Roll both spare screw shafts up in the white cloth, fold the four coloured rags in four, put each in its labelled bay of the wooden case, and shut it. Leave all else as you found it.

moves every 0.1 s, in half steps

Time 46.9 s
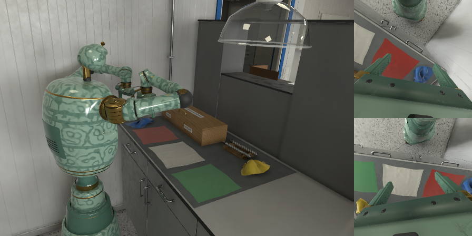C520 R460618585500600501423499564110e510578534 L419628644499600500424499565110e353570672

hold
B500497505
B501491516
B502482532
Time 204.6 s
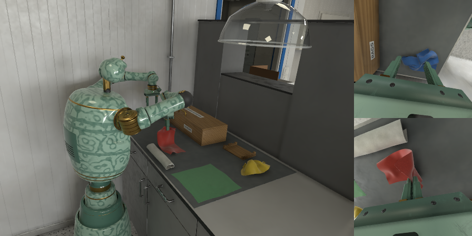C520 R490658625506599490452512587002e512588566 L457642699500600501413500451060e385589692

R514496470506500504500
R514498470506500504500
R514502470504500504500
R516506470504500504500
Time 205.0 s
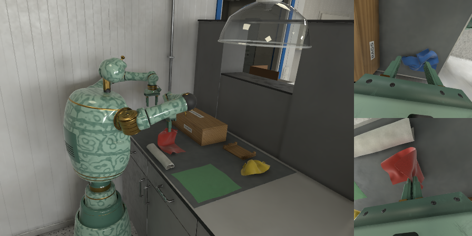C520 R493658620504600494451507587002e517589557 L457642699500600501413500451060e385589692

R516508470506500504500
R516508470506500502500
R514510470504502502500
R514512470504502504500
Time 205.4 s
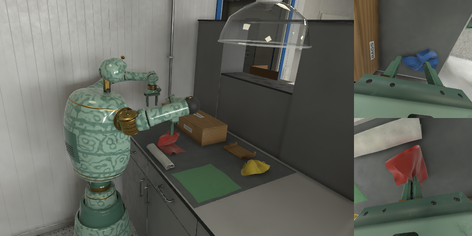C520 R497661613501600498452502588002e521591548 L457642699500600501413500451060e385589692

R514512472
R514514472
R512516474
R512518474
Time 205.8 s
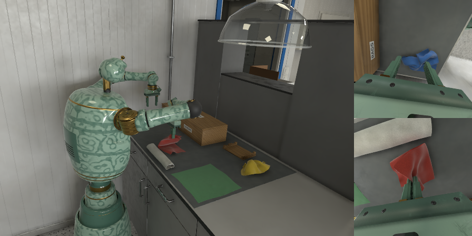C520 R500664607500600499452501588002e522593541 L457642699500600501413500451060e385589692

R512522474
R514524474
R512522476
R512522476
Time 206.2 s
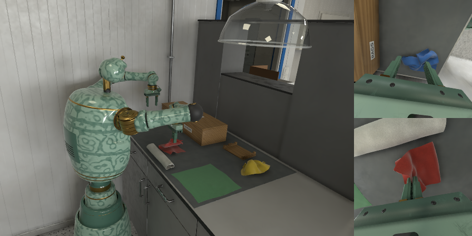C520 R503669602500600499452501588002e524596536 L457642699500600501413500451060e385589692

R510524476
R510524478502500500500
R508522480
R506518484
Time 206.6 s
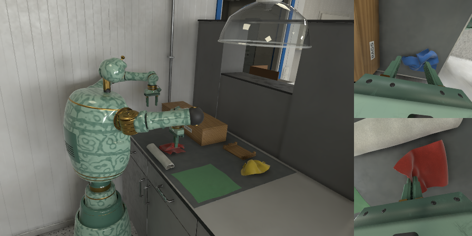C520 R505674598500600500452500588002e524599531 L457642699500600501413500451060e385589692

R504514490
R504508492
R502504496
hold
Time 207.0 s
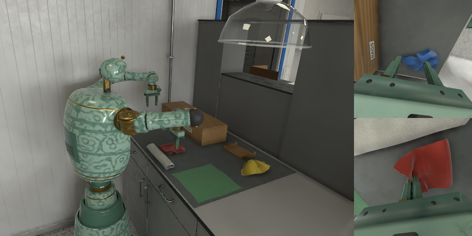C520 R506676596500600500452500588002e525600529 L457642699500600501413500451060e385589692

hold
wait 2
R500500500
R498504500
R498508500500498500500
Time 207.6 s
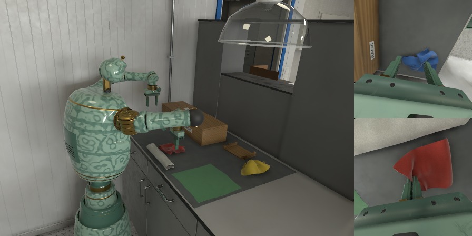C520 R506677596500600500452500588002e525600530 L457642699500600501413500451060e385589692

R498510500
R498512502
R498512502
R498512502
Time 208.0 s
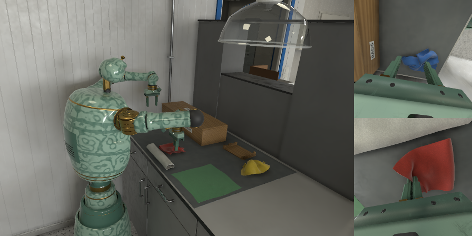C520 R505679597500600500451500587002e525601531 L457642699500600501413500451060e385589692

R498510500
R498506500
R498504500
hold
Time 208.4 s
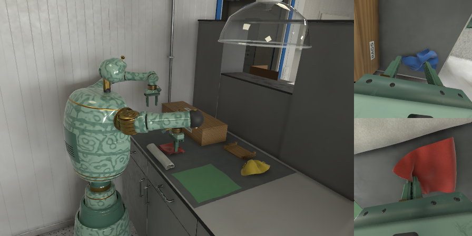C520 R505681597500600500451500587002e525602531 L457642699500600501413500451060e385589692

hold
hold
R502498496500500500510
R504498492500500500515
R504500490
